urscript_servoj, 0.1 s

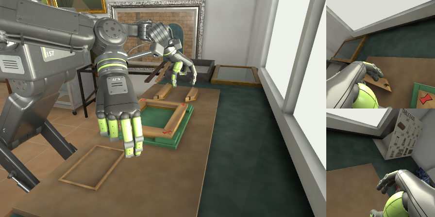R joints 110 47 -119 96 -114 84 -74, 553 -333 130, 1 0 -100, 58 -82 0, 43, tips 15 17 124, 24 76 125, 6 76 125, -10 41 66, -21 39 60. L joints 85 27 -85 93 50 -105 106, 556 153 113, 0 0 -100, -69 -72 0, 67, tips 15 -7 124, 24 -88 125, 6 -88 125, -10 -40 66, -22 -39 59. Torso joints 385. Base. Camera 728 -652 368, -28 87 -41, 95 31 0
servoj([1.9272, 0.8191, -2.0699, 1.6751, -1.9971, 1.4580, -1.2951]) # right
rq_move(140) # right
set_thumb([0.015, 0.017, 0.124]) # right
set_index([0.024, 0.076, 0.125]) # right
set_middle([0.006, 0.076, 0.125]) # right
set_ring([-0.010, 0.041, 0.066]) # right
set_little([-0.021, 0.039, 0.060]) # right
servoj([1.4778, 0.4768, -1.4882, 1.6229, 0.8712, -1.8250, 1.8521]) # left
rq_move(78) # left
set_thumb([0.015, -0.007, 0.124]) # left
set_index([0.024, -0.088, 0.125]) # left
set_middle([0.006, -0.088, 0.125]) # left
set_ring([-0.010, -0.040, 0.066]) # left
set_little([-0.022, -0.039, 0.059]) # left
set_torso([0.385])
set_base([0.000, 0.000, 0.0000])

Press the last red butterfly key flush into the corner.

servoj([1.9327, 0.8193, -2.0677, 1.6737, -1.9921, 1.4624, -1.3010]) # right
set_index([0.024, 0.077, 0.125]) # right
servoj([1.5220, 0.6091, -1.5041, 1.6903, 0.9093, -1.7857, 1.7972]) # left
rq_move(81) # left
set_index([0.024, -0.088, 0.126]) # left
set_middle([0.006, -0.087, 0.125]) # left
set_little([-0.021, -0.039, 0.059]) # left
set_torso([0.382])
set_base([0.000, 0.000, -0.0001])
